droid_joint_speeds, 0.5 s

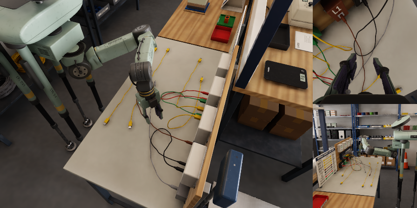R joints -46 104 71 112 -100 -94 -35, 688 -113 950, 21 -7 -98, -56 -82 -6, 46. Torso joints 590. Base. Camera 882 -548 1664, -23 56 -79, 92 38 0

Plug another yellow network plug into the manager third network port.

[-0.30, -0.24, -0.16, 0.61, -0.15, 0.03, 0.36, 0.62, -0.001, 0.000, 0.000, 0.000]
